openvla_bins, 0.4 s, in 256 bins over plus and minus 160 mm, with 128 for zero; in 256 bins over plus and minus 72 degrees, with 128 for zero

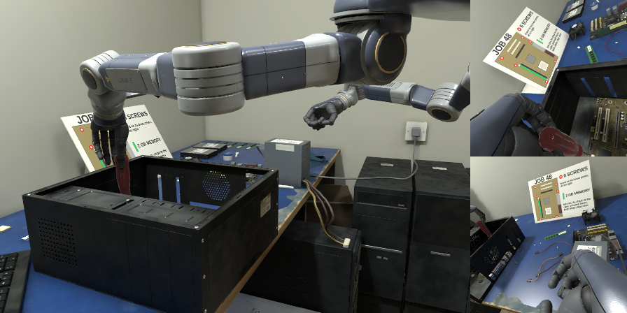R 275 -100 1221, -26 74 -62, -92 1 40, 8, tips 18 30 106, 18 64 108, 7 43 74, -10 40 66, -21 40 59. L -267 10 867, 2 96 27, 33 25 -91, 23, tips 16 -28 125, 22 -67 126, 4 -64 125, -13 -59 121, -28 -61 109. Base. Camera 411, -2 -97 -24

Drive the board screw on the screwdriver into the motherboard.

128 128 128 128 128 128 22 128 128 128 128 128 128 128 128 128 128 128 128 128 128 128 129 129 128 127 76 115 21 128 128 128 128 128 128 128 128 128 128 128 128 128 128 128 128 128 128
